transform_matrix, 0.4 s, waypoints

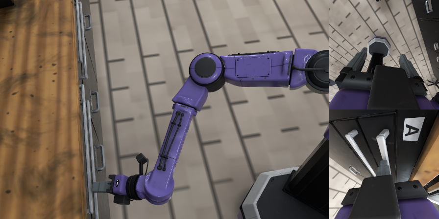R 557 -631 189, 36 -81 -46, 34 -34 88, 0. L 487 -34 439, 0 0 -100, 0 -100 0, 94. Camera 734 -268 1165, -44 -31 -84, -57 82 0
right matrix: 0.868 0.336 0.364 0.557 0.473 -0.342 -0.812 -0.631 -0.148 0.878 -0.456 0.189; gripper: 0.000
left matrix: 1.000 0.001 0.000 0.487 0.001 -1.000 0.000 -0.034 0.000 0.000 -1.000 0.439; gripper: 0.094

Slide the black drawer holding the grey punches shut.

right matrix: 0.868 0.337 0.364 0.546 0.474 -0.342 -0.812 -0.617 -0.149 0.877 -0.456 0.179; gripper: 0.015
left matrix: 1.000 0.001 0.000 0.488 0.001 -1.000 0.000 -0.034 0.000 0.000 -1.000 0.439
